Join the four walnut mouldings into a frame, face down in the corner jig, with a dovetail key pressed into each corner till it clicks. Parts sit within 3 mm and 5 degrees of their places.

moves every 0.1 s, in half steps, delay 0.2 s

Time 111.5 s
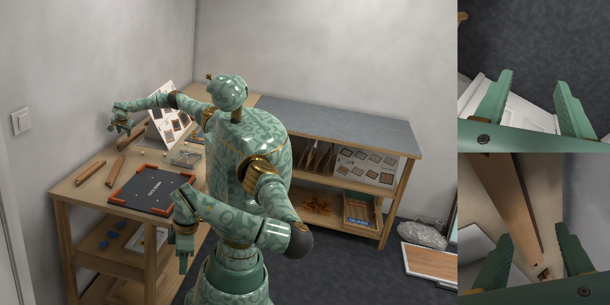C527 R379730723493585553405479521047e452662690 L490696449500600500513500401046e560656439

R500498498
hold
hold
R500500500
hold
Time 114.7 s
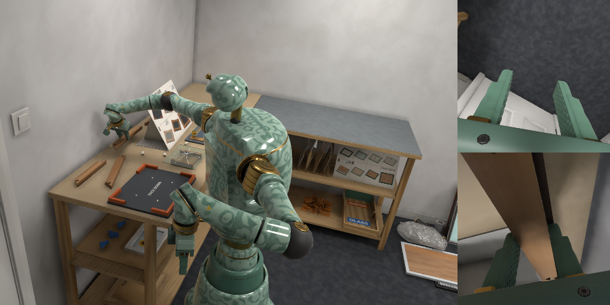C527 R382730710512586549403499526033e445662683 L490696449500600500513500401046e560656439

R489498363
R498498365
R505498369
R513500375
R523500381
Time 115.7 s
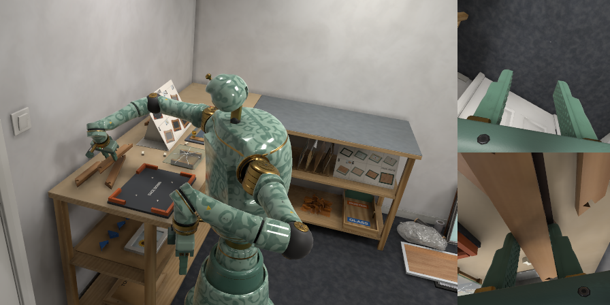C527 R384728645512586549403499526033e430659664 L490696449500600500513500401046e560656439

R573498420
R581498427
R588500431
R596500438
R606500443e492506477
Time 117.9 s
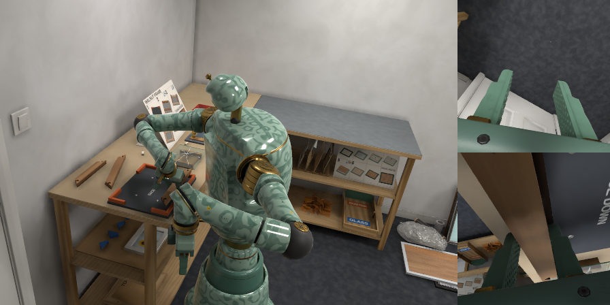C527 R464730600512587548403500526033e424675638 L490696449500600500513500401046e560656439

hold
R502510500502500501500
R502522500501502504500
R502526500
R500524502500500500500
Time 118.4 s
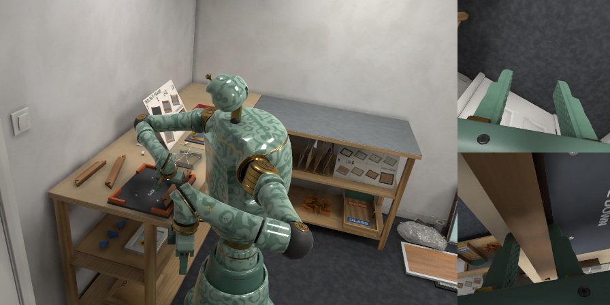C527 R464732600512587548403499526033e424676638 L490696449500600500513500401046e560656439

R500522502
R500518500
R502514500
R502508500
R500504500
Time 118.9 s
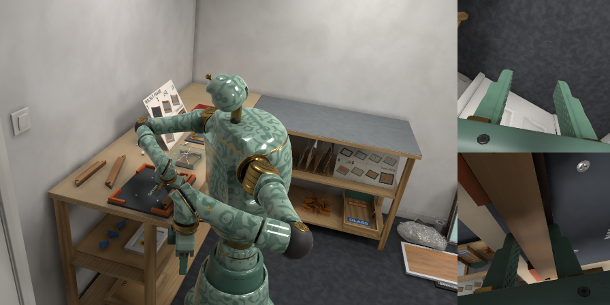C527 R464738600511587548403498526033e425679638 L490696449500600500513500401046e560656439

hold
hold
R500502500500500502514
hold
hold
hold
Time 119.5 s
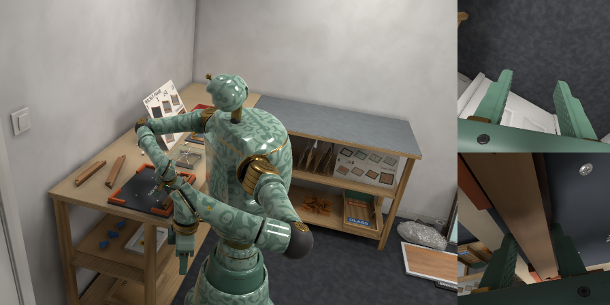C527 R464739600511587548403498526047e425680637 L490696449500600500513500401046e560656439

R499492496
R497478488
R488466486498510500500
R477460491496524501500
R460466506492544502500
R444482524489566505500
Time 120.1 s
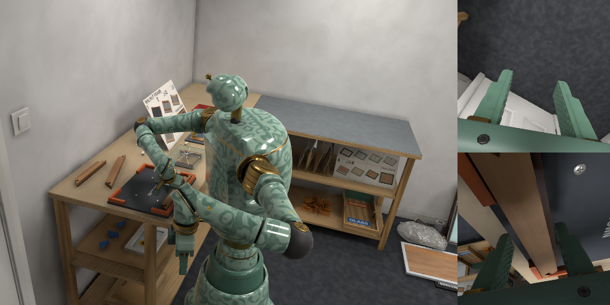C527 R463735598512587548404498529047e424678637 L490696449500600500513500401046e560656439

R435494536488582509500
R428498542488586511500
R426496541489586513500e557506606
R421496540491588515500
R420498542496588515500
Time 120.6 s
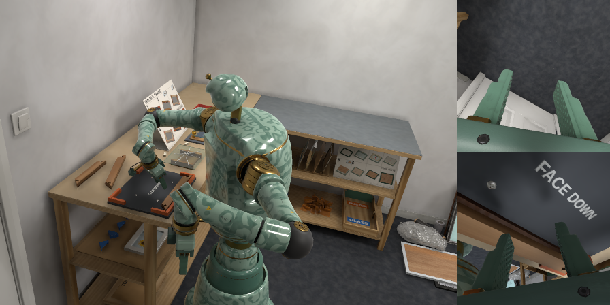C527 R448730604530592525439498579047e432676663 L490696449500600500513500401046e560656439

R418498543498586517500
R418496543500586518500
R418496545502588518500
R416496545506588515500
R415496548508586515500
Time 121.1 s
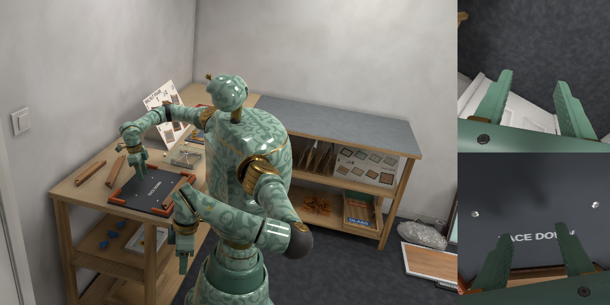C527 R426730616525597497517499599047e445675682 L490696449500600500513500401046e560656439

R413496550510586514500
R415496549513588511500
R419496549515586509500
R423496548515582509500
R438496540514566505500
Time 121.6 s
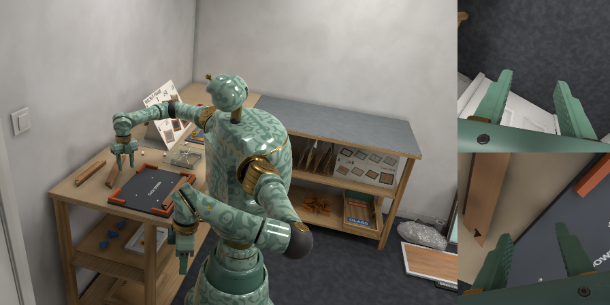C527 R403729630506599492584499555047e449673686 L490696449500600500513500401046e560656439

R457496527509546504500
R476498512507526502500
R493500504
hold
hold
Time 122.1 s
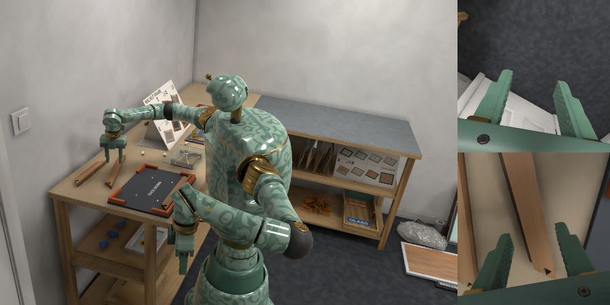C527 R388728639500600500600500504047e446674683 L490696449500600500513500401046e560656439

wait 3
R502498500
hold
R500498500
hold
R500504500
R500524500
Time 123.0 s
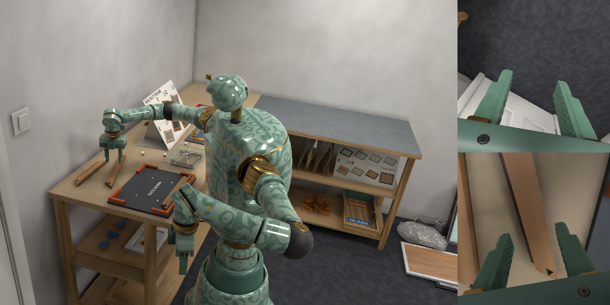C527 R388728639500600501600500504047e446674682 L490696449500600500513500401046e560656439

R498546500
R498556500
R500554500
R502544501498502500500
R502530500
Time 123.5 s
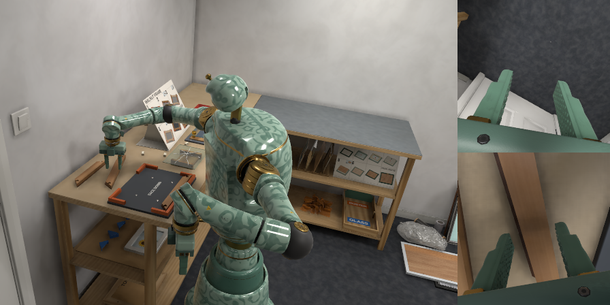C527 R388737639500600501600500504047e446677681 L490696449500600500513500401046e560656439

R500516500500500500500
hold
hold
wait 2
R500498502500500500460
R500498500500500500460
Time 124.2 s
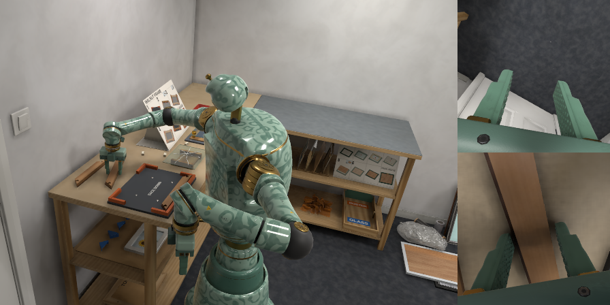C527 R388743639500600500600500504047e446680681 L490696449500600500513500401046e560656439

R500500500500500500461
hold
R502496500
R502482500
R500462502
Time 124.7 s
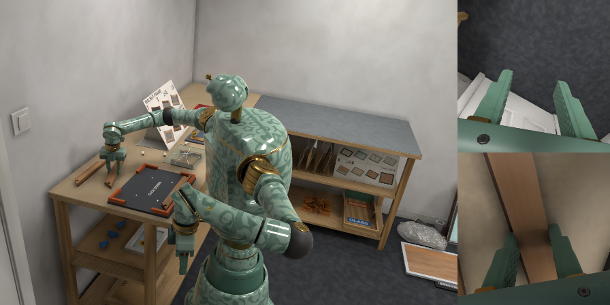C527 R388743639500600500600500504033e446680681 L490696449500600500513500401046e560656439

R502442501500494500500
R508430498500486500500
R515448494500464500500
R522474490500440500500
R528490487500422500500
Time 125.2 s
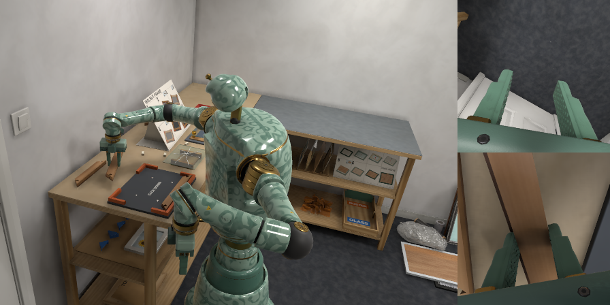C527 R389731639499600500599500512033e446676682 L490696449500600500513500401046e560656439

R532496486500414500500
R534500486500408500500
R534500486500406500500
R535498485500408500500
R535498485500408500500
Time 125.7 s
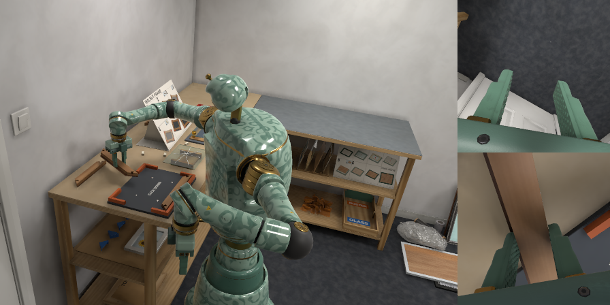C527 R396729635500600500563500578033e448672685 L490696449500600500513500401046e560656439

R534498486500408500500
R534498486500406500500
R534500488500406500500
R534500488500408500500
R534498486500408500500
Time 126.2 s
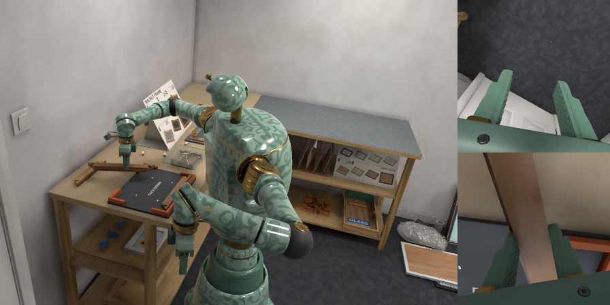C527 R406729631500600501480499598033e450670687 L490696449500600500513500401046e560656439

R534498486500408500500
R534502486500410500500
R532508486500416500500
R522510490500438500500
R515510494500460498500
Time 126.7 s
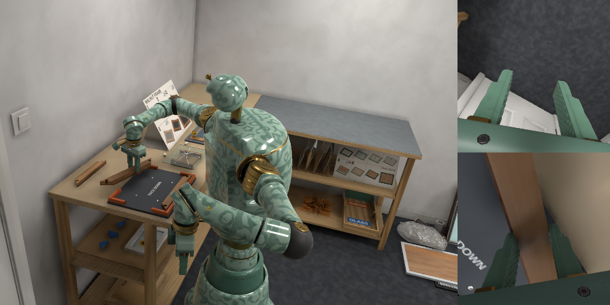C527 R414729627499600501413499550033e452668689 L490696449500600500513500401046e560656439

R508506498500480498500
hold
hold
hold
R498512500
R498524500
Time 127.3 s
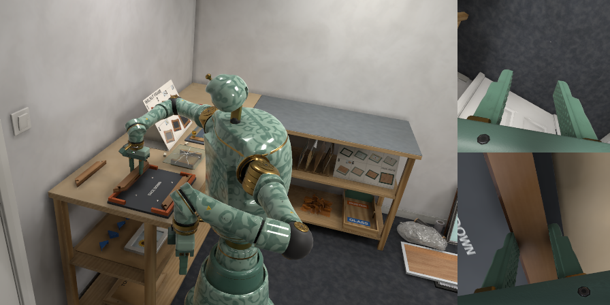C527 R417731626500600501403500525033e452669689 L490696449500600500513500401046e560656439

R500526500
R500522500499502502500
R500520500
R500518500
R500514502
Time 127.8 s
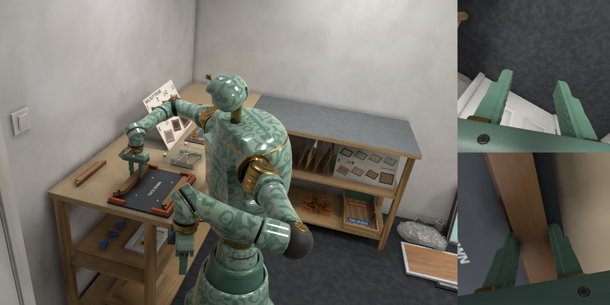C527 R417737626500600500403500526033e452670688 L490696449500600500513500401046e560656439

R500508500
R500504500
hold
hold
R500502500500500500514
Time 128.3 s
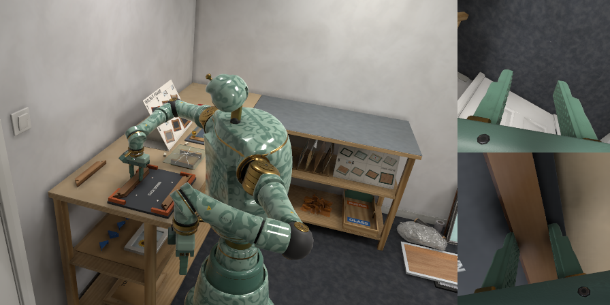C527 R417740626499600501403499526033e451672688 L490696449500600500513500401046e560656439

hold
hold
hold
R500490500
R498474500
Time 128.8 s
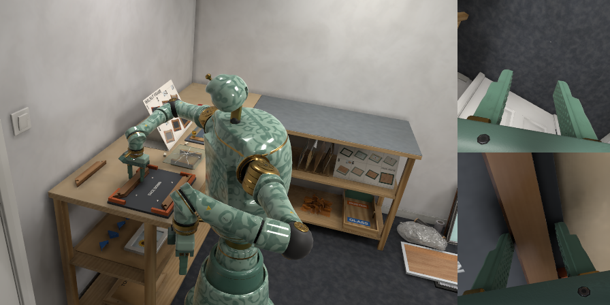C527 R417740626500600501403499526047e451672688 L490696449500600500513500401046e560656439

R483462506
R456460515
R421470523
R390486531e469496473
R371498536
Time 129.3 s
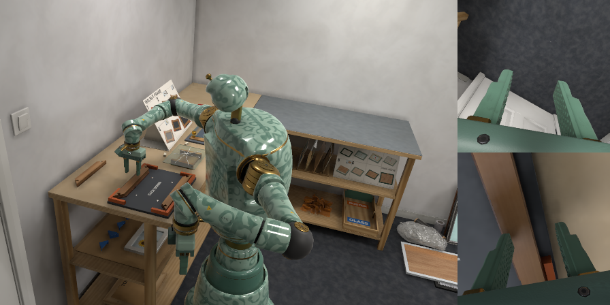C527 R410733628499600500403499526047e451670688 L490696449500600500513500401046e560656439

R365500537
R367500538
R369498538500498502500
R391500533
R423500523
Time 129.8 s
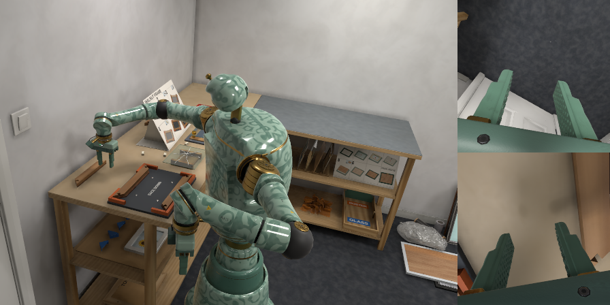C527 R376732638501600500403501526047e439670676 L490696449500600500513500401046e560656439

R456500513
R481500507
hold
hold
hold
